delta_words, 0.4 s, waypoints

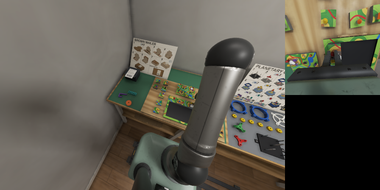R 423 669 349, 0 100 0, -38 0 -93, 12. Base. Camera 725, 0 84 55, 100 0 0

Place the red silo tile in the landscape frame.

R down 2 tipaway 0 open 12 B500500500
